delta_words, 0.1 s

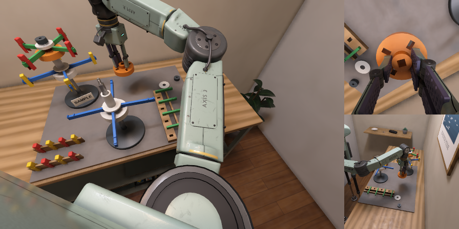R -213 353 534, 0 100 1, -93 -1 36, 30. Base. Camera 539, 0 81 59, 100 0 0

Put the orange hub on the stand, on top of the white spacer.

R right 3 up 42 near 38 tipnear 1 ccw 4 close 30 B500500500
